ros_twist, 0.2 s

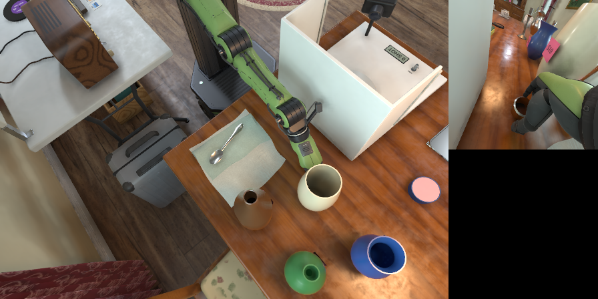R 795 -216 21, 7 17 -98, 94 -35 0, 41, tips 15 8 125, 15 86 126, 6 43 74, -10 40 66. Camera 950 -541 983, -37 12 -92, 61 78 -14

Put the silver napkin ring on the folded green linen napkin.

twist: {linear: {x: 0.000, y: 0.000, z: 0.000}, angular: {x: 0.00, y: 0.00, z: 0.00}}
gripper: {position: 0.036}
thumb: {thumb_x: 0.000, thumb_y: 0.022, thumb_z: -0.001}
index: {index_x: 0.000, index_y: -0.015, index_z: 0.004}
middle: {middle_x: 0.000, middle_y: 0.000, middle_z: 0.000}
ring: {ring_x: 0.000, ring_y: 0.000, ring_z: 0.000}
